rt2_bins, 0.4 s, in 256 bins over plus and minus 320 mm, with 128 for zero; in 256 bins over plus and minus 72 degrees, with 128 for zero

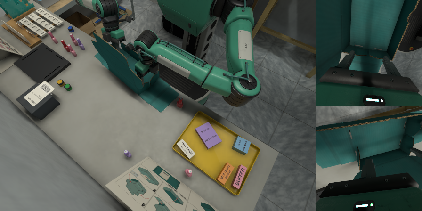R 513 -81 103, 23 27 -94, -5 96 26, 0. L 496 113 77, 0 0 -100, -100 1 0, 84. Base. Camera 832 481 752, -33 -31 -89, -67 74 -1

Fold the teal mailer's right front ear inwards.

0 91 111 134 115 143 125 254 128 128 128 128 128 128 60 128 128 128
